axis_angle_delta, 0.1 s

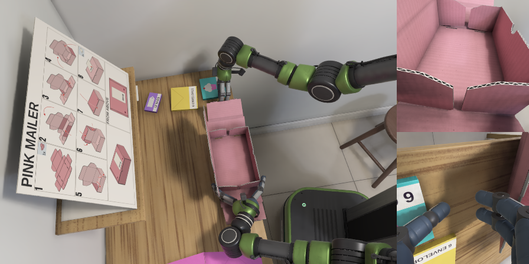R 630 -404 874, 2 52 -85, -29 82 50, 30, tips 0 -24 145, 12 23 147, -12 23 147. L 545 -57 864, 24 -91 -34, -96 -27 2, 126, tips 0 92 134, 12 -92 135, -12 -91 136. Base. Camera 603 267 1966, 9 -42 -90, -99 -10 -5

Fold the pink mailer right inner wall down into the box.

right position: -0.5 2.0 1.3; rotation: -0.51 -0.38 -0.77 0.5; gripper: 3.0; thumb: 0.0 -0.1 0.0; index: 0.0 0.0 0.0; middle: 0.0 0.0 0.0
left position: 0.0 0.0 0.0; rotation: -1.00 -0.05 -0.07 0.1; thumb: 0.0 0.0 0.1; index: 0.0 0.1 0.1; middle: 0.0 0.0 0.0
base: 0.0 0.0 0.0
